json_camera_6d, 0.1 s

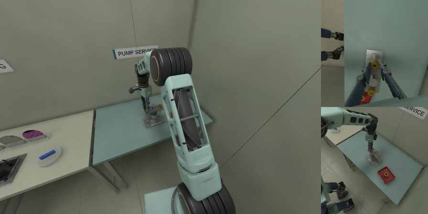R -105 4 781, 0 75 66, -68 -48 55, 27. Base. Camera 691, 0 -75 -66
{"arm": {"position": [-0.105, 0.004, 0.781], "rotation": [-0.732, 0.447, -0.514, -0.681, -0.483, 0.550], "gripper": 0.027}, "base": [0.000, 0.000, 0.000]}

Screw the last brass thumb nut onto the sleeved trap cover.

{"arm": {"position": [-0.106, 0.004, 0.781], "rotation": [-0.954, 0.200, -0.223, -0.300, -0.627, 0.719], "gripper": 0.000}, "base": [0.000, 0.000, 0.000]}
